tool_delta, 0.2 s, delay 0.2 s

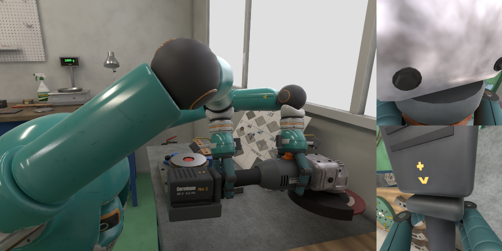R 89 310 511, 5 92 -38, -15 38 91, 0, tips 0 -8 141, 12 -1 142, -12 0 143. L 263 315 543, -6 93 -37, 17 -36 -92, 39, tips 0 30 144, 12 -26 144, -12 -26 145. Base. Camera 455, 0 26 97, 100 1 0

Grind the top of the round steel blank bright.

R462524532499499500500t500514493i500490495m500486493 L542478525501501500485t500482495i500513498m500514497 B500500500
